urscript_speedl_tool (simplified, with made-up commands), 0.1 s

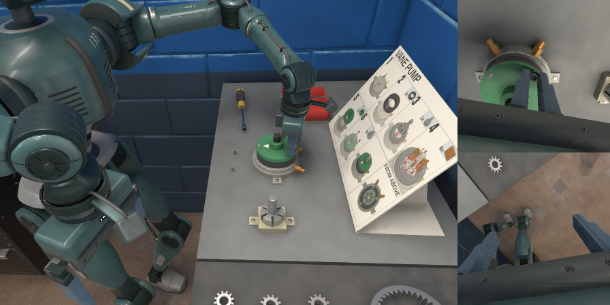R -180 391 235, 0 100 0, -37 0 -93, 110. L 136 558 642, 0 100 -1, -27 -1 -96, 13. Base. Camera 636, -4 66 75, 100 6 0

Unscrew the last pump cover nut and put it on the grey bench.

right: speedl(in_tool([0.000, 0.000, 0.000, 0.00, 0.00, 0.00]), a=5)
right: rq_move(0)
left: speedl(in_tool([0.000, 0.000, 0.000, 0.00, 0.02, 0.11]), a=5)
left: rq_move(254)
set_base([0.000, 0.000, 0.00])
